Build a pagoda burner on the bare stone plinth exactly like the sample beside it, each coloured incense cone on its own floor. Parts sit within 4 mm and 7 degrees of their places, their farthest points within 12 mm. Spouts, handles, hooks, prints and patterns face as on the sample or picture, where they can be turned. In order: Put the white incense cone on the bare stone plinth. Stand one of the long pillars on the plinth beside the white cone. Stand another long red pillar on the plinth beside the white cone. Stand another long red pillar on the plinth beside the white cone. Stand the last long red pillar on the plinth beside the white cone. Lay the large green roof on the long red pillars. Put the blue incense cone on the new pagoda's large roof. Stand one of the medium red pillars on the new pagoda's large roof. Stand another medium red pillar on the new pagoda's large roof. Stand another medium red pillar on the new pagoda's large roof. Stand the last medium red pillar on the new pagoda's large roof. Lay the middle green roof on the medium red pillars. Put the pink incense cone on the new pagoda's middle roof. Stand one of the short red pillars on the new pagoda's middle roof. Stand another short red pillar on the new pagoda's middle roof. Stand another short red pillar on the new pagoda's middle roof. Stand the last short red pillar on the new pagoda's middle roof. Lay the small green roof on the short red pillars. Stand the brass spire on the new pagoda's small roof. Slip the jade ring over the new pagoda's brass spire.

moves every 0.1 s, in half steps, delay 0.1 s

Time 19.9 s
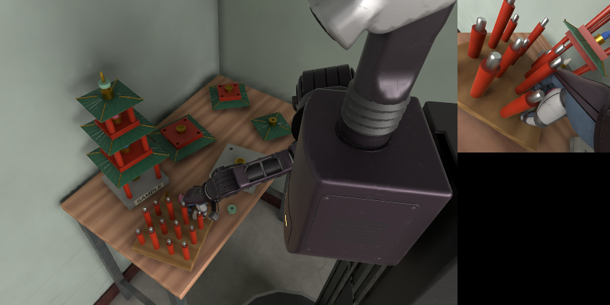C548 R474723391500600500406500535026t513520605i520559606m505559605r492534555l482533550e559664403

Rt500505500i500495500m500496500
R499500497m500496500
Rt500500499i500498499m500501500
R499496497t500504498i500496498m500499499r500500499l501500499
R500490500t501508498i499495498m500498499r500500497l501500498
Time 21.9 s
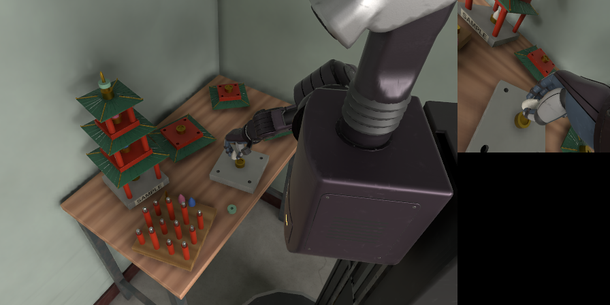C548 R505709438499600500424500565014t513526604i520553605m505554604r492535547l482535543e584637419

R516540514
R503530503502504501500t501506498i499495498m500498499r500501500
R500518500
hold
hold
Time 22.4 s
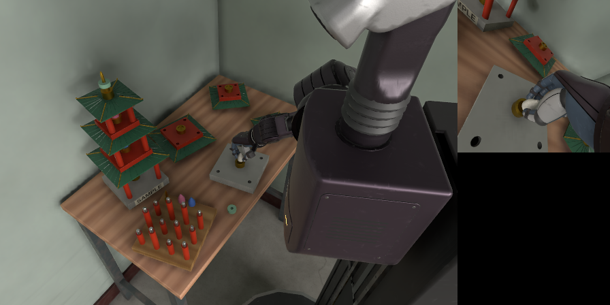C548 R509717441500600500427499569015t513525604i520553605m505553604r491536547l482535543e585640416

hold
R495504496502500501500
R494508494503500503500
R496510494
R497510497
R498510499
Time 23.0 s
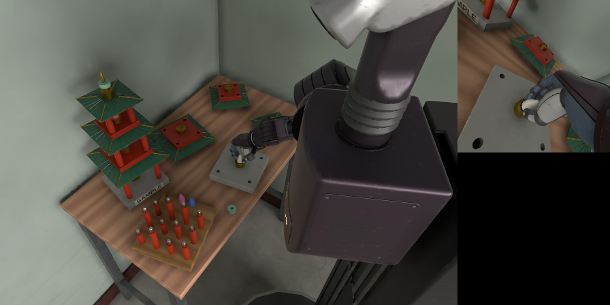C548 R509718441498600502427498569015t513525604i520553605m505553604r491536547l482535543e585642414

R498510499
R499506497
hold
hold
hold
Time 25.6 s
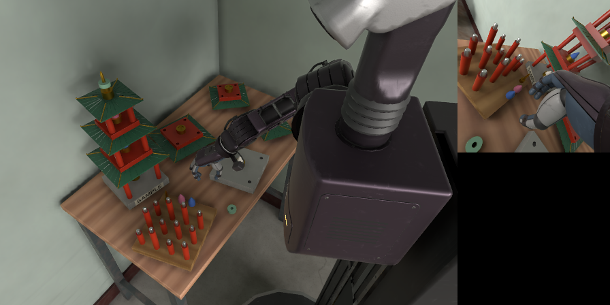C548 R483698404499600501400499504038t513514604i520565605m505565605r492534556l482533550e564635432

R443472428498460499500
R448482432498464499500
R453496441500468500500
R468514459500474500500
R483526477500482500500
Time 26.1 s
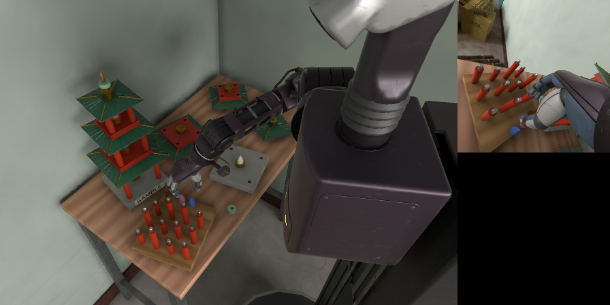C548 R470693388500600500404500473038t513514604i520565605m505565605r492534556l482533550e547641432

R495526492
R499516497
R501508498
hold
R499500497
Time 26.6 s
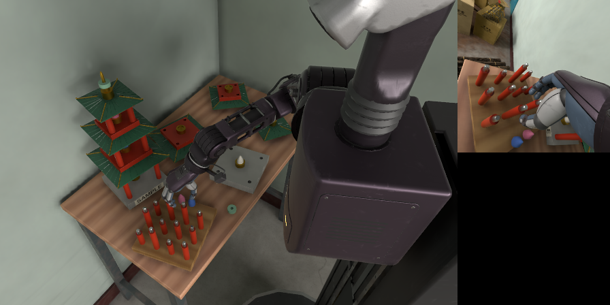C548 R468698385500600500406500465038t513514604i520565605m505565605r492534556l482533550e545643430

hold
hold
R500516500t500512500i500489500m500488500
R500532500i500488500
R502544501t500511500i500488500m500488500
R501546498t500501500i500499500m500499500
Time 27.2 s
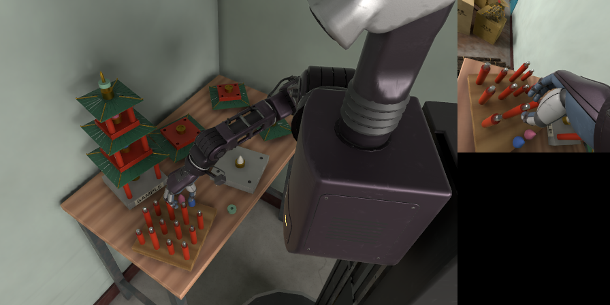C548 R468701386500600500406500465022t513522604i520557605m505556605r492534556l482533550e545645429

R501538498t501505499i500498500m500497499r500500498l500500499
R501526498t500499500m500499500r500500499l500501500
Rt500504499i500497499m500497499l500500499
R501506498t501507498i499495499m500496499r500500498l500500498
Rt501508498
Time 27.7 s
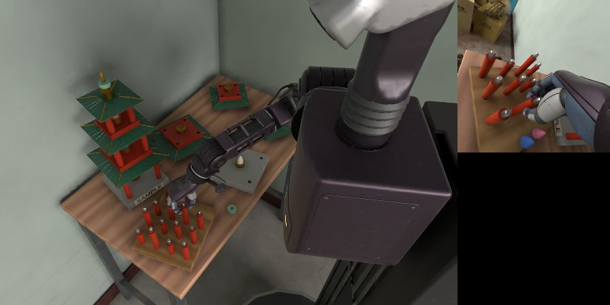C548 R468708386500600500406500465013t513526604i520552605m505552605r492534555l482533550e546648426

R499500497t501506498i500497499r500500498l501500498
R499494497t500506498i500496499m500497499r500500498l501501498
R499486497t500507498m500496499r500500498
R500466500500502500500r500500498l500500498
R501446503500508500500r500500498l500500498
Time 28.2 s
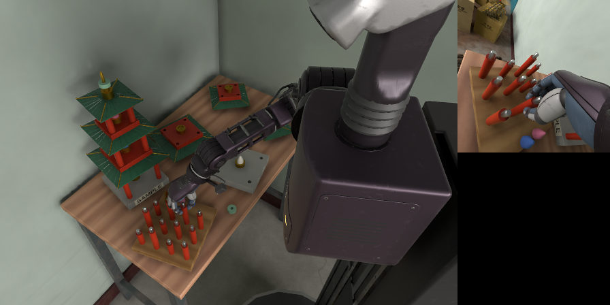C548 R468708386500600500406500465011t513527604i520551605m505550605r492534551l483534546e546647427

R510430519497518501500t501508498i499496499r500500498
R518426538497530501500r500501498l500500498
R531438562499536502500t501509498i499495499m499495498r500501498l500501498
R537458579499538502500t501510497i499494498
R540476589499536502500r500501499
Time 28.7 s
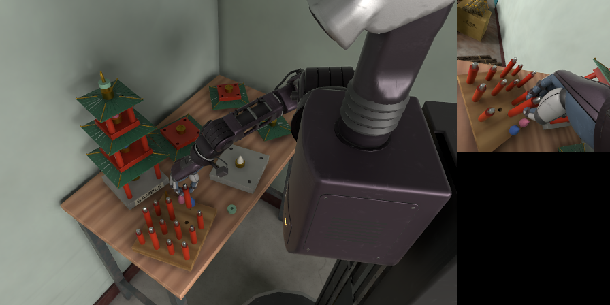C548 R471693393499600499402499482010t513527604i520551605m505550605r492534548l482534544e551639432

R537486592497536501500t501511497i499493498m500494498
R535492591497536501500
R533494593499536502500
R536496596500536500500
R539496599500538500500
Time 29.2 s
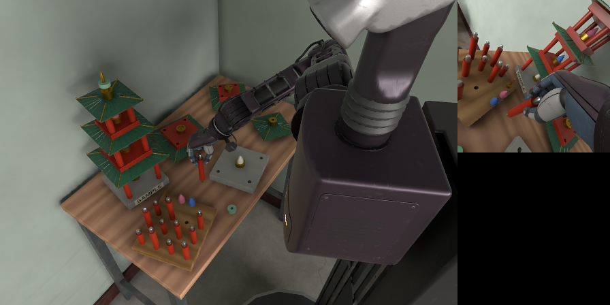C548 R480689415497600497401498513009t513527604i520550605m505549605r492535547l482535543e563623438

R545500605503540499500
R548504609504542499500t501510497i499495498m500496498r499501499e559520466
R554510609505542498500t501509497e559542453
R558518604503542497500e548544456
R557528595503540497500t501510497i499494498e531532467
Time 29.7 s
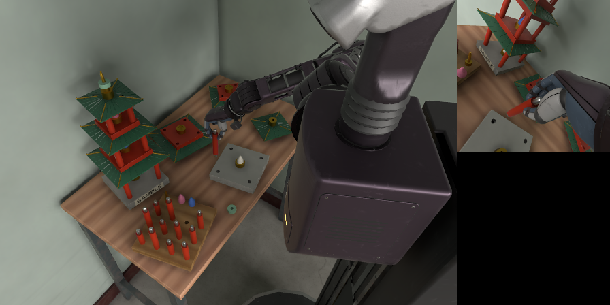C548 R491690441497600499411497545010t513527604i520551605m505549605r491536547l482535543e576623433

R547538581503538499500t501511497m500495498e515530476
R531544556503530499500
R517546530502522501500
R507536511502512501500
R502522501
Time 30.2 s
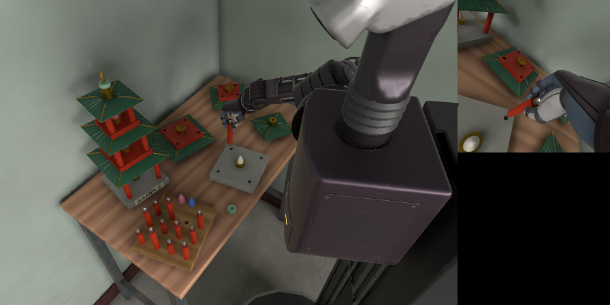C548 R501699459498600501426498568009t513527604i520550605m505549605r491536547l482535543e580631426

R499508497
hold
R499500497
hold
hold
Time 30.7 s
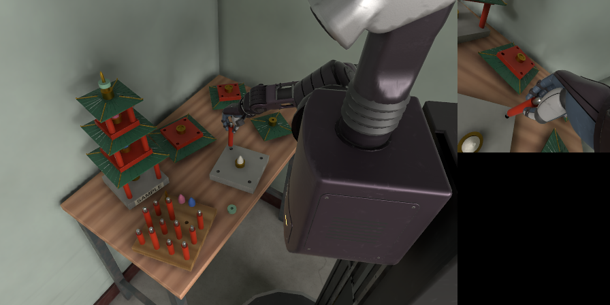C548 R501702460497600502428497569009t513527604i520550605m505549605r491536547l482535543e580634425

R499500497503500497500
R499500497504500495500
R499502496
R499504497
R499510497501500498500
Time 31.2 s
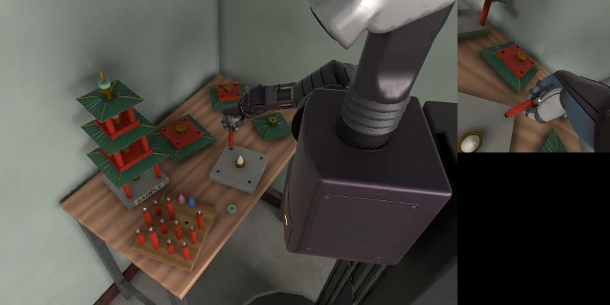C548 R501703459500600503428497569009t513527604i520550605m505549605r491536547l482535543e579635425

R499512497
hold
R499502497
hold
hold
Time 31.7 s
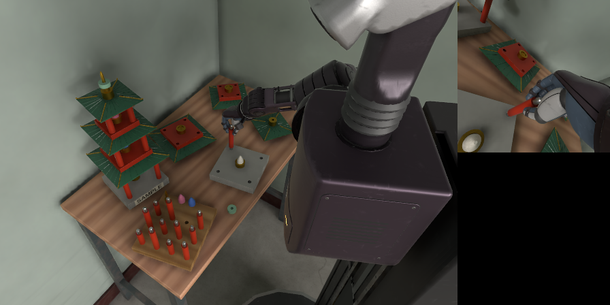C548 R501704459500600504428498569009t513528604i520550605m505549605r491536547l482535543e579636424

R498510499
R498522499
R498528499
R501528498
R501518498
hold
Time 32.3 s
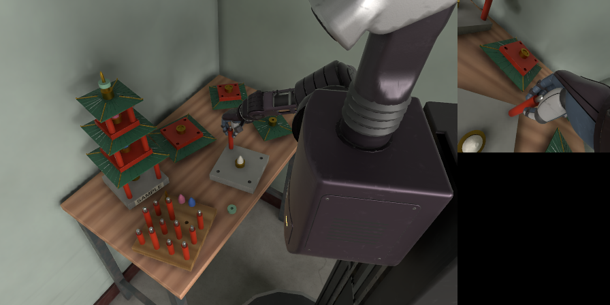C548 R501708460500600504428497569009t513528604i521550605m505548605r491536547l482535543e577638423

hold
R501506498
hold
R501508498
R503510497
R505510498
hold
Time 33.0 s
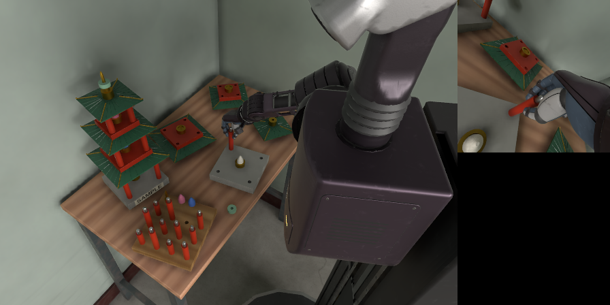C548 R501709460500600504428497569009t512528604i521550605m505548605r491536547l482535543e577639423

Ri498493498m500497499
hold
hold
R501504498t501505499i499496499m500498500
R501500498t500499500i501500500m500499500
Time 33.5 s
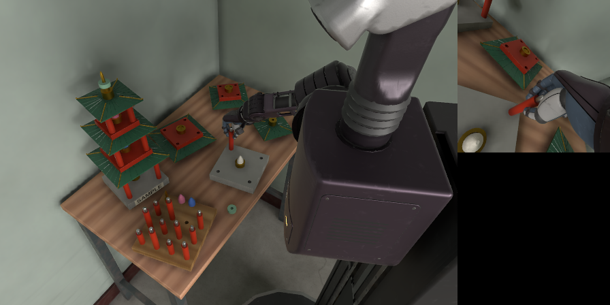C548 R502709460500600504428497569009t513528604i520551605m505548605r491536547l482535543e577639423

R501496498t500498500i500502500m500502500
R501488498t500496500i500504500m500504500
R499470496t500490500i500510500m500513500r500500501l500500501
R498450495t500488500i500513499m500515500r501497503l501498502
R491436484500496500500i499509500r500498505l500498504e512460519
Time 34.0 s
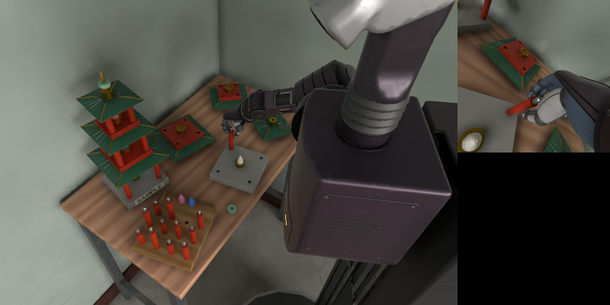C548 R502706460500600504428498569024t513520605i521558606m505557605r491536547l482535543e578637423

R479436469500490500500r500499503l500499503
R463452444498484499500r500500502l500500502
R449470422498480499500r500501503l500501503
R440488406496478499500
R435496398496476499500r500500503l501500501
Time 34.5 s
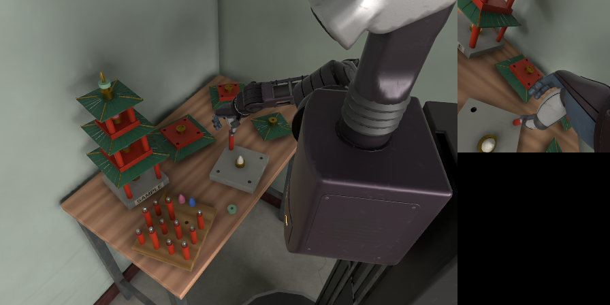C548 R495694448500600503421498561039t512513604i520565606m505565605r492534553l482533548e579632427

R434504395496476499500l501500501
R432506395496474499500e445532506
R434504395496474499500r500500501l500500501e440536502
R434500395497474501500e436542494
R433496397497476501500l500499501
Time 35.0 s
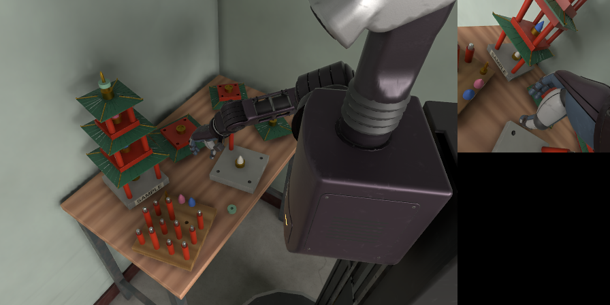C548 R479695422501600501410501543039t512513604i520565606m505565605r492534555l482533550e567639428

R432490399499474502500
R432486399500474500500
R433484402500474500500
R439490410498476499500
R449502424497480501500
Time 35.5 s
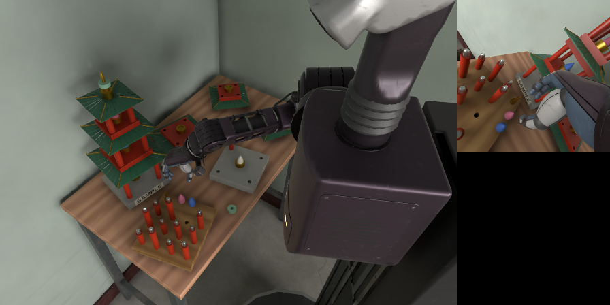C548 R463692398501600501403500523039t512513604i520565606m505565605r492534556l482532550e549652422

R466518447497486501500
R482530472499490502500
R493528489
R499518496500498500500
hold
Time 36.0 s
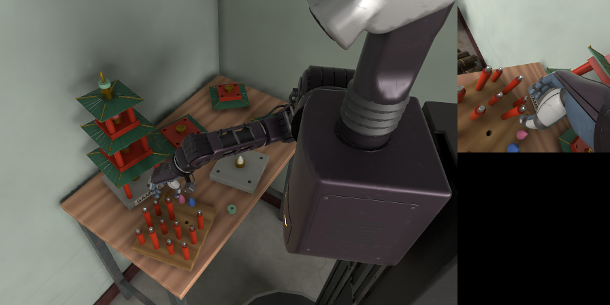C548 R457697389500600500401500513039t512513604i520565606m505565605r492534556l482532550e541657416

hold
hold
R500516500t500506500i500493500m500494500
R500534500t500512500i500487500m500488500
R501546498t500512500i500487500m500488500
R501546498t500510500i500493499
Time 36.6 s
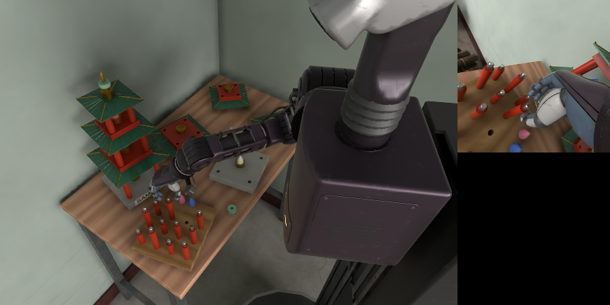C548 R457701389501600500401501513028t512518604i520559606m505560605r492534556l482532550e541658415

R501538498t500503500i500496499m500495500
R501528498t500503500i500498500m500497500
R501514498t500502499i500498500m500499499l500500499
Rt501507498i499496499m500498499r500500498l500500498
Rt501511496i499494498m500496498l501500498
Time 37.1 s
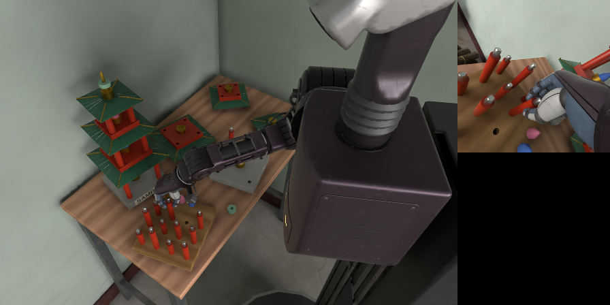C548 R457709389500600500401500513012t512526605i520551606m505551605r492534556l482532550e542660413

Rr500500497l501501498
R499494497t501507498m500497499l501501498
R499486497r500500498l501500498
R500470500499502502500r500500498l500500498
R504454506499506502500r500500498l500500498
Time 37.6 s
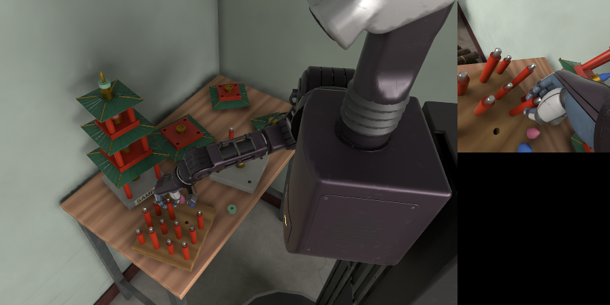C548 R457708389501600500401501514010t512527604i520550605m505551605r492534552l483533547e542660413

R520442522499514502500
R538434541499524502500r500500498l500500498
R559440560499530502500t501508498m500496499r500500498l500501498
R570444570497532503500t501509497i499494498e574450544
R575454574496532505500t501511497i499493498m500495498r500501498e582440542
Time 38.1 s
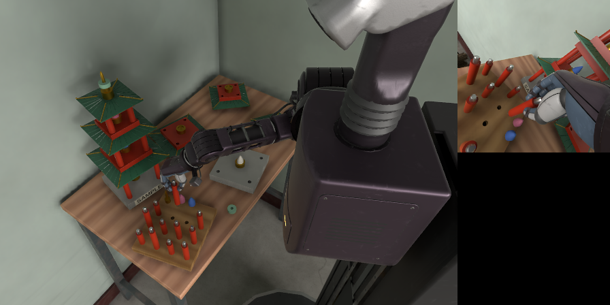C548 R464695397498600499404499527010t512527604i520550605m505551605r492534549l482534544e549655418

R575460574496530505500l500501499
R576470572497530503500
R579476571495532502500t502511497r500501499
R583482570496534501500
R588486568498534499500
